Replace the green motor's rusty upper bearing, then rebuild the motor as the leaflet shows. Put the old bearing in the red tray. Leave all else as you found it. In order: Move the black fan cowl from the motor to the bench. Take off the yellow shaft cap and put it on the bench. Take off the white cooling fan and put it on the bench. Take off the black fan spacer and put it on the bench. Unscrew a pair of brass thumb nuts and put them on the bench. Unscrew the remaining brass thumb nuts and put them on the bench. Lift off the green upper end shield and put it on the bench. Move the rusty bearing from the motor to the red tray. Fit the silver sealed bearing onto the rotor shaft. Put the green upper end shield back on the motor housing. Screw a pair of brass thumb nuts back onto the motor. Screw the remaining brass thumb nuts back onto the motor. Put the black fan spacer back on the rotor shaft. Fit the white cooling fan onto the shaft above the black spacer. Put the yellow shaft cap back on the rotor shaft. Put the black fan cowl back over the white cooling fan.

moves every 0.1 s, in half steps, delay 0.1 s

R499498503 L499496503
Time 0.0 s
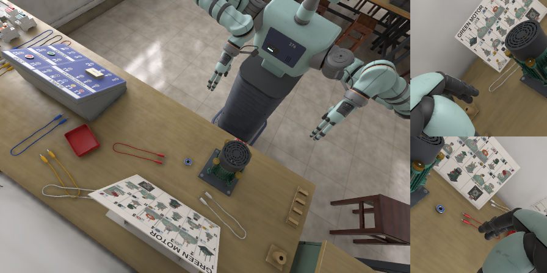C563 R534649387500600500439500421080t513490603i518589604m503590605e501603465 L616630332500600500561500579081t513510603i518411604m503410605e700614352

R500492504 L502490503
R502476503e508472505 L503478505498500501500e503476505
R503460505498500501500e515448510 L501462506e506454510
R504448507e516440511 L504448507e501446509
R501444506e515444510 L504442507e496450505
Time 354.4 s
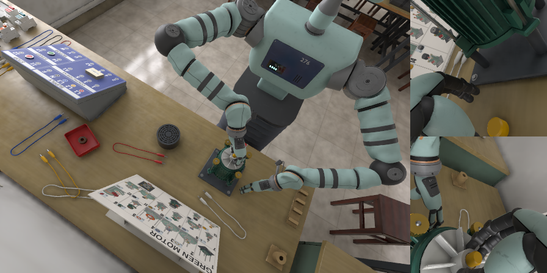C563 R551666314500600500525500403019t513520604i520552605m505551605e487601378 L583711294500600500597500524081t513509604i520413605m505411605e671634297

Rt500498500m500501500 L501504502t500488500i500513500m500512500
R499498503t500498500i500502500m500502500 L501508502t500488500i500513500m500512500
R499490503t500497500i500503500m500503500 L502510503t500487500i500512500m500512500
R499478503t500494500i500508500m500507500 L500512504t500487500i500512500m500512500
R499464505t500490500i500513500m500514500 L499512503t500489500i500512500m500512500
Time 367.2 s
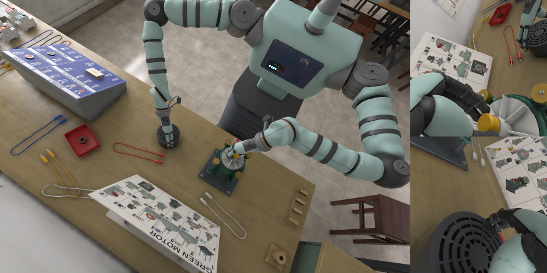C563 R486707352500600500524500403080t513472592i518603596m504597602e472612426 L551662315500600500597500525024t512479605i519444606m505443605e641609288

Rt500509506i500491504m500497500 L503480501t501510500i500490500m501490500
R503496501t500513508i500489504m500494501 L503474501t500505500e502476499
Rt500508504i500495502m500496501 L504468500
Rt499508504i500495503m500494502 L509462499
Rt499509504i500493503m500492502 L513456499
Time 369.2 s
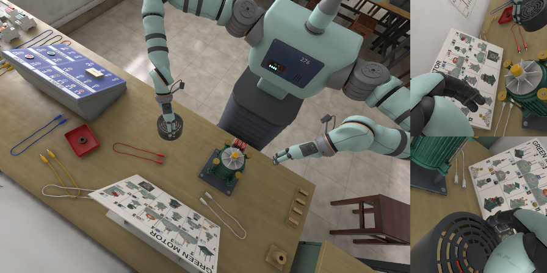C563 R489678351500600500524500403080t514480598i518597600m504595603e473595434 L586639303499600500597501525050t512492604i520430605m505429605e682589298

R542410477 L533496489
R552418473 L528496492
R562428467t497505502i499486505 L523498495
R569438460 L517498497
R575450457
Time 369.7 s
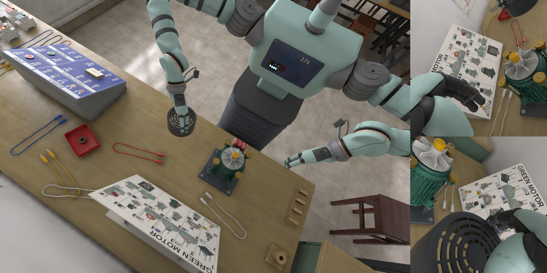C563 R501655344500600500524500403080t513480598i518596600m504595603e474587431 L594639300500600500597500525050t512492604i520430605m505429605e691588303

R581462456499498498500 L504498500
R584476454
R586484453e515488409
R587490454t500506502i498486504
R587494454
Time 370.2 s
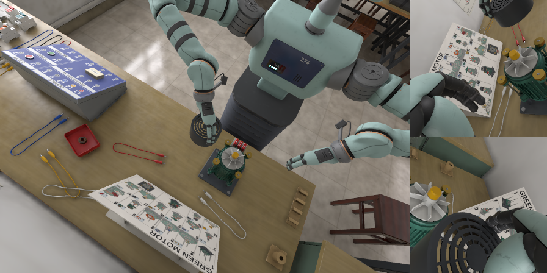C563 R524647330500600501525501403080t512479598i518596600m504595603e476583411 L595639300500600500597500525050t512492604i520430605m505429605e692588304

R582496455
R576498459
R564498466
R552496473
R540496481
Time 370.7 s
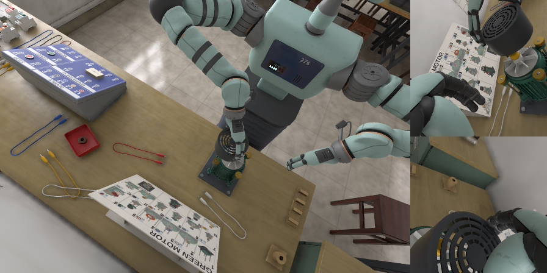C563 R545647318500600501525501403080t514480598i518596600m504595603e485583387 L596639300500600500597500525050t512492604i520430605m505429605e692588304

R526496489t497506502i500485505m501488502
R511496495
R503498501 L498496504
hold
hold
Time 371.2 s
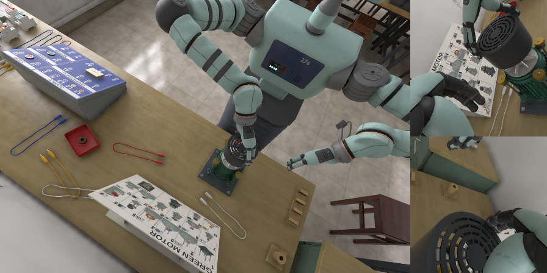C563 R552647314500600500525500403080t514480598i518596600m504594603e489583381 L596639300500600500597500525050t512492604i520430605m505429605e692588304

hold
hold
R498496504
R496496505 L499498505
Ri498484505
hold
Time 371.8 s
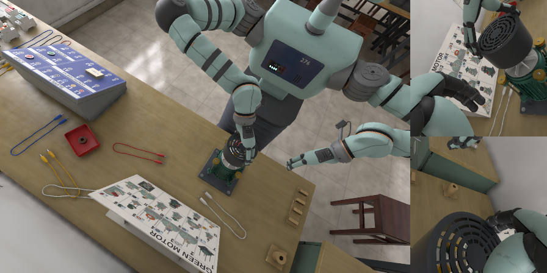C563 R552647314500600500525500403080t514480598i518596600m504594603e488583381 L595639300500600500597500525050t512492604i520430605m505429605e691588304

L499496503
hold
R499510503
R498528501497500499500
R497536502
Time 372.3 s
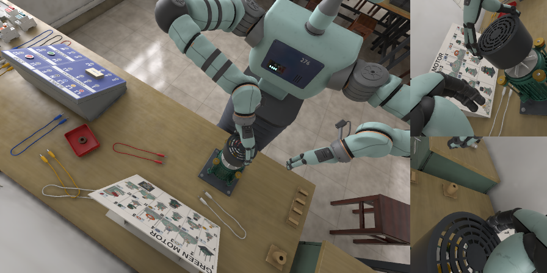C563 R551648315500600500525500403080t514480598i518596600m504594603e488584381 L595639300500600500597500525050t512492604i520430605m505429605e691588304

R498536504
R499532503
R500526504
R500520504
R501514502
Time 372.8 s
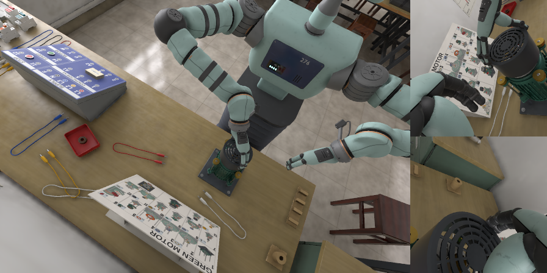C563 R551658314501600499525499403080t514480598i518596600m504594603e487592380 L595639300500600500597500525050t512492604i520430605m505429605e691588304

R499512503
R499510503
R500508504
R500506504
R499504503
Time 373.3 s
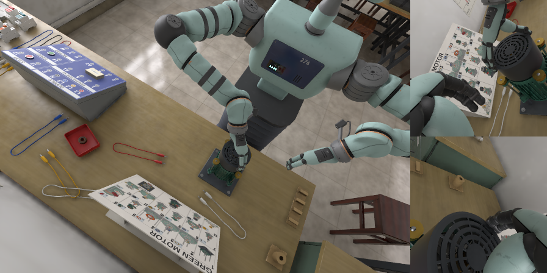C563 R551662314501600499525499403080t514480598i518596600m504594603e487595379 L595639300500600500597500525050t512492604i520430605m505429605e691588304

R500502504
R500502504
hold
hold
R499510503
R499518503
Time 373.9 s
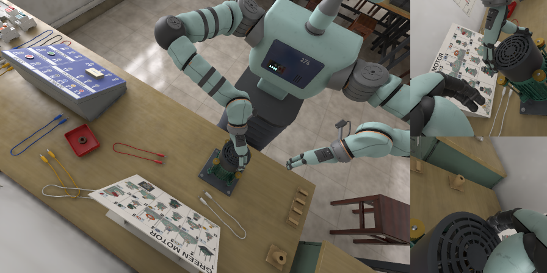C563 R551663314500600499525499403080t513480598i518596600m504595603e487596379 L595639300500600500597500525050t512492604i520430605m505429605e691588304

R499522503
R499526503t500513505i500489504m500492502
R498526504
R498524504
R499512503
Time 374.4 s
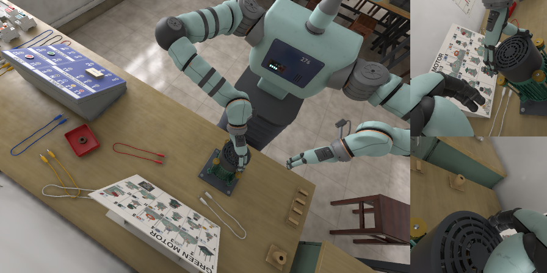C563 R551664314501600498525498403080t513480598i517598599m503596603e487597379 L595639301500600500597500525050t512492604i520430605m505429605e691588304

R499500503
R499492503
R499488503e501484502
hold
R500490504
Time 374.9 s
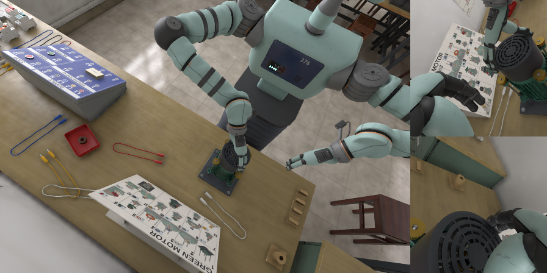C563 R551663314501600499525499403080t514480598i518597599m503595603e487595379 L595639300500600500597500525050t512492604i520430605m505429605e691588304

hold
hold
Rt500511505i499492503m500494501
Rt500503501i500497501m500498500
Rt500500499i500501500m500501500
Rt499499499i500501499m500501499
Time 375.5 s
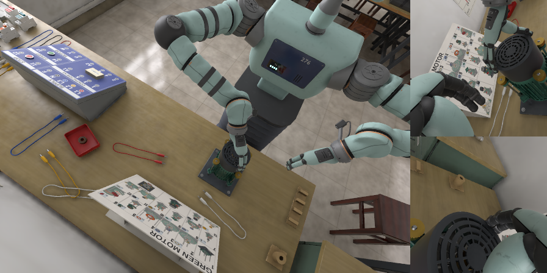C563 R551663314501600499525499403080t514479598i518598599m503596603e487595379 L595639300500600500597500525050t512492604i520430605m505429605e691587304

Rt498498499i500502499m500502499
R499496503t498497498i500502498m500502498
R499488503t500495496i500506496m500507495
R499474503t501491492i500510492m500513489
R499456503t501493493m500512490
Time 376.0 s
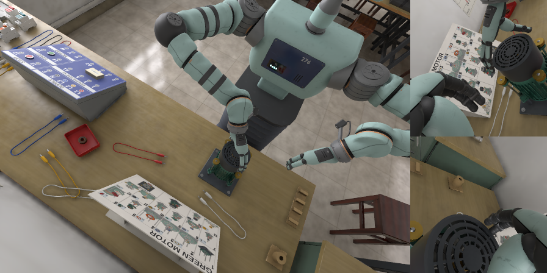C563 R551660314501600499525499403080t512474594i518603596m503602599e487594379 L595639300500600500597500525050t512492604i520430605m505429605e691587304

R499444505m500507493
R491434512
R478428522
R461438540
R444452555
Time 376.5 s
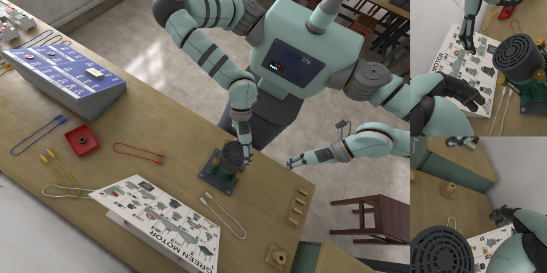C563 R548644318500600499525499403080t513468589i518610590m503611590e486582385 L595639300500600500597500525050t512492604i520430605m505429605e691587304

R434470565
R430484570503500501500
R429494569
R433498566
R438500561
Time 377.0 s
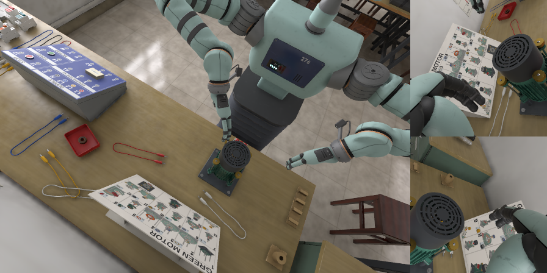C563 R529638335500600499525499403080t513468589i518610590m503611590e477579411 L595639300500600500597500525050t512492604i520430605m505429605e691587304

R448500553
R459498541
R473498528
R486500515
hold
